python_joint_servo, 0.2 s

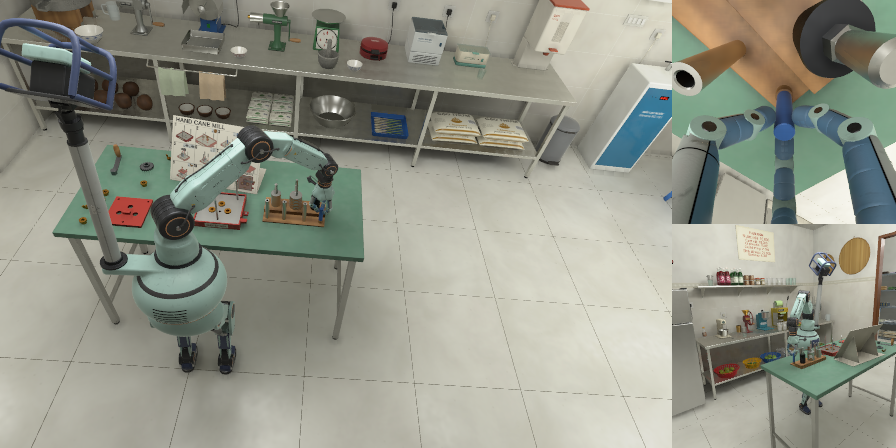R joints 60 49 75 8 53 12, 286 -534 89, 0 0 -100, 23 -97 0, 18, tips 0 -17 146, 14 8 147, -15 9 147. Torso joints 279. Base. Camera -1055 -401 1437, 68 -11 -73, -3 -99 11
arm.servo_j([1.050, 0.853, 1.307, 0.144, 0.920, 0.206])
arm.gripper.move(0.018)
arm.move_thumb(0.000, -0.017, 0.146)
arm.move_index(0.014, 0.008, 0.147)
arm.move_middle(-0.015, 0.009, 0.147)
torso.move(0.279)
base.move(0.000, 0.000, 0.000)

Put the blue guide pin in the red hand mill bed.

arm.servo_j([1.051, 0.853, 1.306, 0.144, 0.920, 0.206])
arm.gripper.move(0.000)
arm.move_thumb(0.000, -0.012, 0.146)
arm.move_index(0.010, 0.006, 0.147)
arm.move_middle(-0.010, 0.006, 0.147)
